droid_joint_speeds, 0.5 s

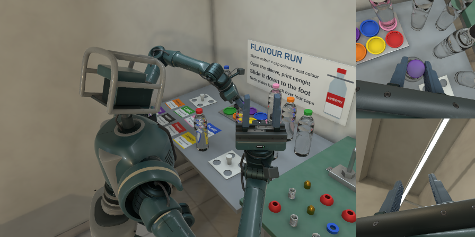R joints 64 73 -49 130 -85 -72 10, 332 -297 504, 1 1 100, 91 -42 0, 50. L joints 136 43 -121 111 -85 59 51, 515 155 207, 55 -14 -82, -26 -96 -1, 30. Torso joints 243. Base. Camera 71 -734 788, 14 84 -53, 96 -24 -13

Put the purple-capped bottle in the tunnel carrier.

[-0.01, 0.00, 0.00, 0.00, -0.01, -0.01, 0.00, 0.55, 0.03, 0.04, 0.03, -0.20, 0.15, 0.08, -0.28, 0.99, 0.003, 0.000, 0.000, 0.000]
